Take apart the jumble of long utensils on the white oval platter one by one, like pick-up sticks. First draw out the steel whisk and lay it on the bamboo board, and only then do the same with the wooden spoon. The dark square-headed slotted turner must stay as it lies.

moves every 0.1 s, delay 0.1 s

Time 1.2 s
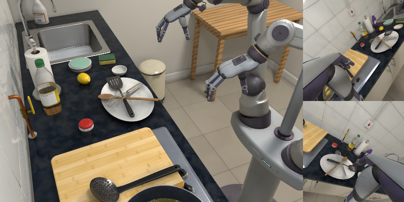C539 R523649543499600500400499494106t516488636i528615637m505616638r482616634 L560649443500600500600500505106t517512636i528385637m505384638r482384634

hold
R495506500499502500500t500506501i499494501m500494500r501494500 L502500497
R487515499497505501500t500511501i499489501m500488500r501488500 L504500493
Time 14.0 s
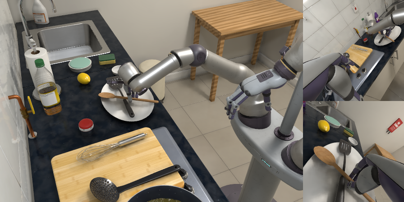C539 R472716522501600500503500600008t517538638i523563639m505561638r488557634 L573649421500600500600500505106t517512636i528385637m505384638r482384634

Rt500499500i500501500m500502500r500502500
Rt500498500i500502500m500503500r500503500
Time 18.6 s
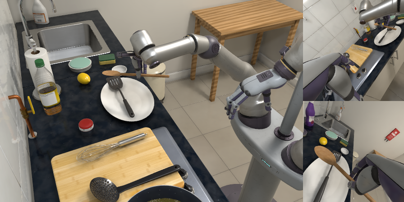C539 R484678515500600501492499600006t517540637i524564638m506562638r488559634 L573649421500600500600500505106t517512636i528385637m506384638r482384634

R507501474501493501500
R511501462501489501500
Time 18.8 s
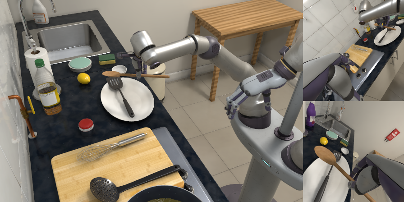C539 R484678513500600502490499600006t517540637i524564638m506562638r488559634 L573649421500600500600500505106t517512636i528385637m505384638r482384634

R513502454501487501500
R514503448501486501500
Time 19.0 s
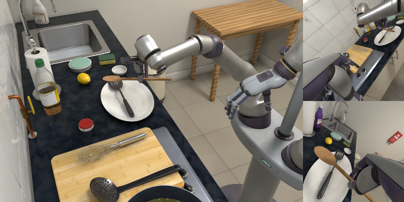C539 R486678505499600502483498598006t517540637i524563638m505562638r488559633 L573649421500600500600500505106t517512636i528385637m505384638r482384634

R514502448501486500500
R514502447501485500500
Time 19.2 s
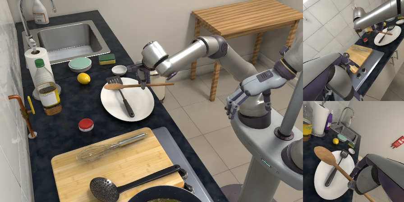C539 R489679493498600503472496596006t517540637i524563638m505562638r488559633 L573649421500600500600500505106t517512636i528385637m505384638r482384634

R514502447501485501500
R514502448502486501500
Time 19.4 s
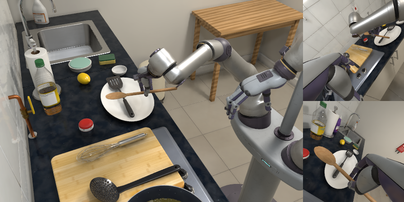C539 R492679482498600504461495592006t517540637i524563638m506562638r488559633 L573649421500600500600500505106t517512636i528385637m506384638r482384634

R513503448501485501500
R512506450501484501500r500498499
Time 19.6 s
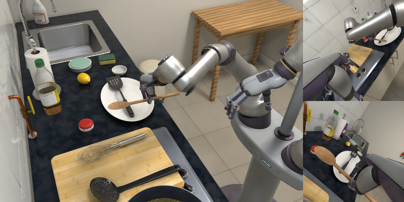C539 R495679470496600506452493587006t517540637i524563638m506562638r488559633 L573649421500600500600500505106t517512636i528385637m506384638r482384634

R510509454501484501500
R505519457501489501500
